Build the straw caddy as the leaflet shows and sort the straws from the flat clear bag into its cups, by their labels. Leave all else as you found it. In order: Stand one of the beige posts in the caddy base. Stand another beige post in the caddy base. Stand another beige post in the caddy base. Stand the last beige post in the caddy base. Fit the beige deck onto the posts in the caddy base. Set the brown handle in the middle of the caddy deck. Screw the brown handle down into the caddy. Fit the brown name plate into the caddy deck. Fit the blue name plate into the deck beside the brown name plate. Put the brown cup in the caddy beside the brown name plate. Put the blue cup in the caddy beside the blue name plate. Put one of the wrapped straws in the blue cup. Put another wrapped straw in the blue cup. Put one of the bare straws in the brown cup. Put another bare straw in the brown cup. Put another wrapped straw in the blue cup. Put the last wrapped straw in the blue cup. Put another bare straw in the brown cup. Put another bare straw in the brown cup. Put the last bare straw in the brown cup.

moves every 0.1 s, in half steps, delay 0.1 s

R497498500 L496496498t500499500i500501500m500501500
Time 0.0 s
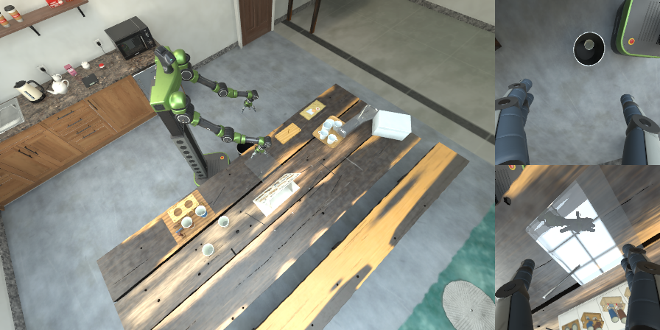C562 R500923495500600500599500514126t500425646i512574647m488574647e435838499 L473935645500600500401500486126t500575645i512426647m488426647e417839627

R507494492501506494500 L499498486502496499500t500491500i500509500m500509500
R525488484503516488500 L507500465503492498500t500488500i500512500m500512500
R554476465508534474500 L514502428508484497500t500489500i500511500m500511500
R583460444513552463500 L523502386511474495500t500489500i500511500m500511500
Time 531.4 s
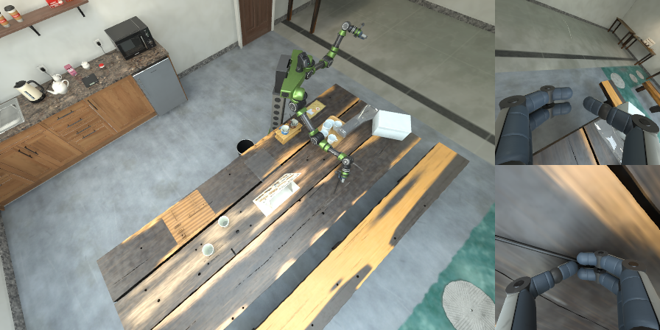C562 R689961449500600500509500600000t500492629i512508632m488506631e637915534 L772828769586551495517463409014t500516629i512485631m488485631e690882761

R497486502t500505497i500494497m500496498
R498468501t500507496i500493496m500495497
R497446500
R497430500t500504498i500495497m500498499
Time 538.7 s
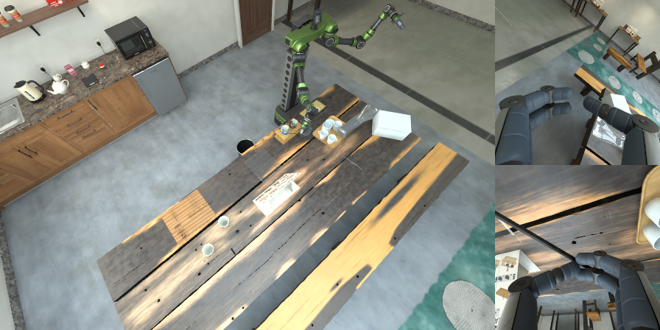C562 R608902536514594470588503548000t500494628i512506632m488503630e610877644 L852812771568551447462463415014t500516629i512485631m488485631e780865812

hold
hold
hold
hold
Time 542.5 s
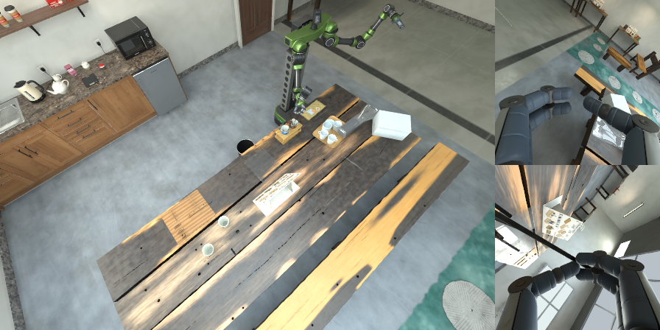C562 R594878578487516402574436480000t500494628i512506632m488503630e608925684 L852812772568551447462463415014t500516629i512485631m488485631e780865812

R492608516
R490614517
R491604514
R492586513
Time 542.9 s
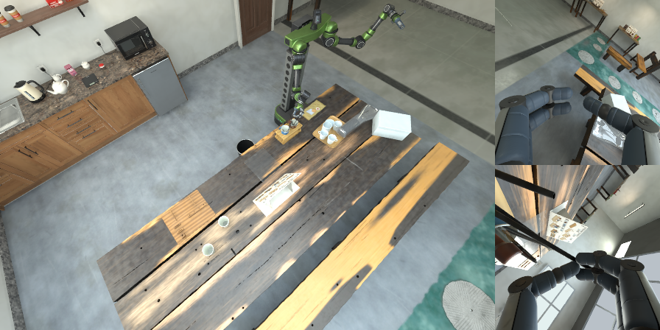C562 R593894581487516402574436479000t500494628i512506632m488503630e607931695 L852812772568551447462463415014t500516629i512485631m488485631e780865812

R494560509
R495542506
Rt500499500i500499498m500502500
Rt500494501i500504499m500507501
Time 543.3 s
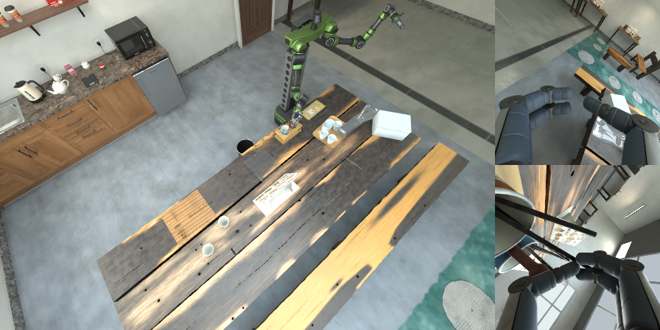C562 R593906582487516402574436480000t500494628i512506632m488503630e606934704 L852812772568551447462463415014t500516629i512485631m488485631e780865812

Rt500490501i500508499m500511501
Rt500490501i500508500
Rt500495500
hold
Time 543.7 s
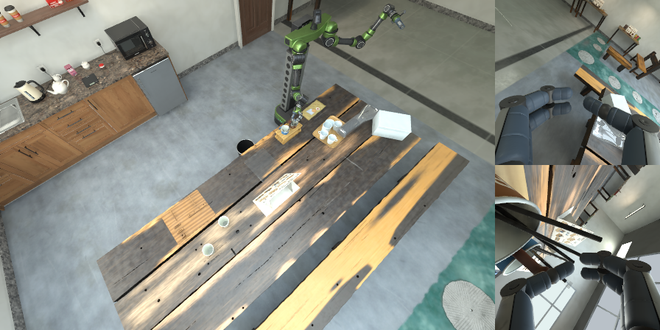C562 R593907582487516402574436480010t500486629i512513631m488512631e606935705 L852812772568551447462463415014t500516629i512485631m488485631e780865812

hold
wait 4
R500484500
R503466500
R506438501506496505500
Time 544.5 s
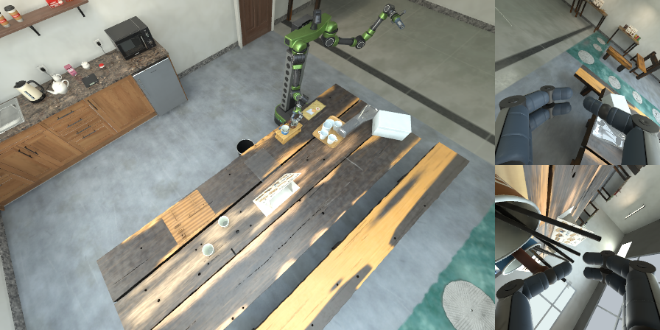C562 R593906582487516402574436480014t500484629i512515631m488515631e606935705 L852812772568551447462463415014t500516629i512485631m488485631e780865812

R507420500515490511500
R497418492533478525500
R485426483551466539500
R465436469565456549500
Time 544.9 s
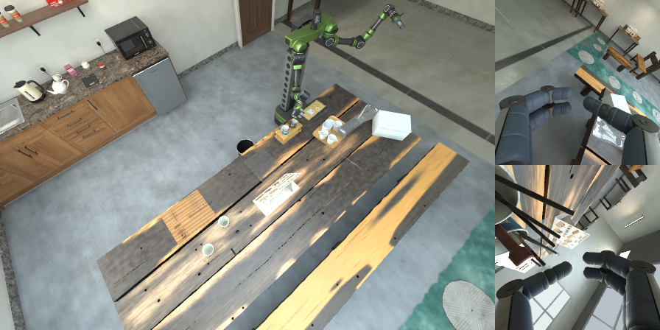C562 R594895582492526404581445479014t500484629i512515631m488515631e607931696 L853812772568551447462463415014t500516629i512485631m488485631e780865812

R451442457572450551500
R439448450575446552500
R436454450577442551500
R431458454578438549500
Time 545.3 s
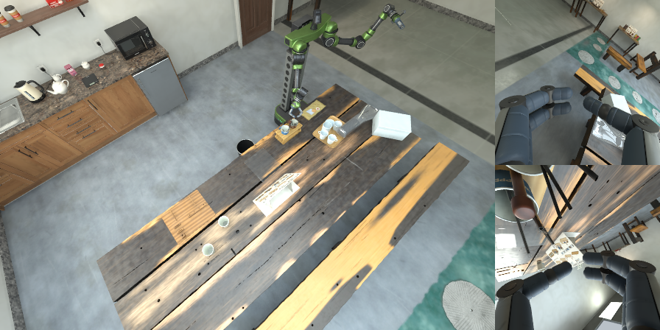C562 R587886575504561421597477488014t500484629i512515631m488515631e603919674 L852812772568551447462463415014t500516629i512485631m488485631e780865812

R430462455579436547500
R429464460580436541500
R431466464578436535500
R436468470574440530500
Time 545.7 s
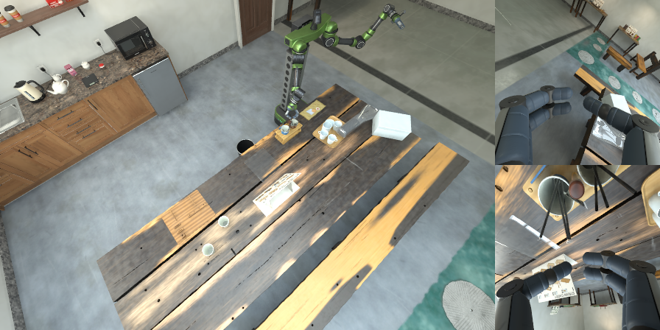C562 R578882569508587452599499514014t500484629i512515631m488515631e596898655 L852812772568551447462463415014t500516629i512485631m488485631e780865812

R444472474568444525500
R455478483553456518500
R467484489537466513500
R481492494
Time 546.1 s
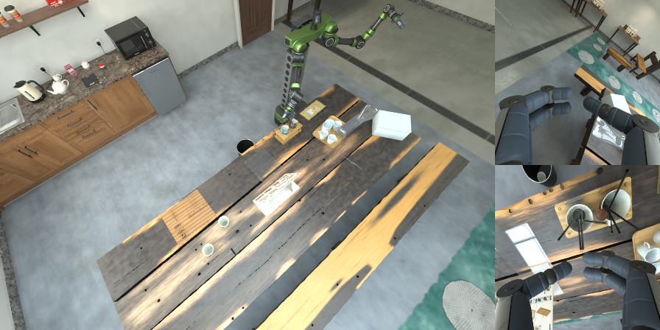C562 R568878565503600492590501544014t500484629i512515631m488515631e591877644 L852812771568551447462463415014t500516629i512485631m488485631e780865812

hold
R496498501
R497498502500500500500
hold
hold
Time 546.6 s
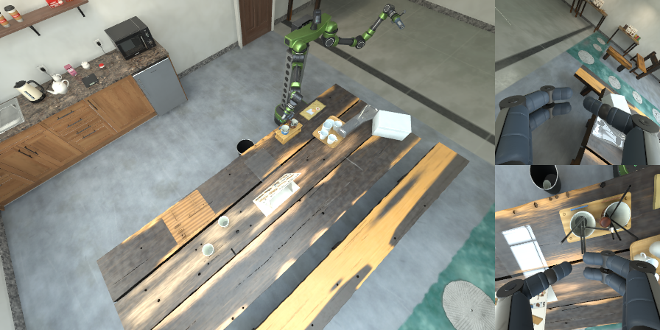C562 R566877565501600500585499552014t500484629i512515631m488515631e590872643 L852812771568551447462463415014t500516629i512485631m488485631e780865812

B500498501
B501493504
B503486509
B505478513
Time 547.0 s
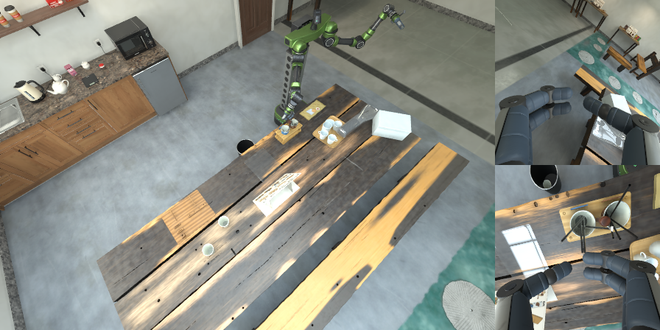C562 R567876564501600500585499553014t500484629i512515631m488515631e590872642 L852812772568551448463463415014t500516629i512485631m488485631e779865812

B506471517
B508463522
R496502498 B510457526
B511451530
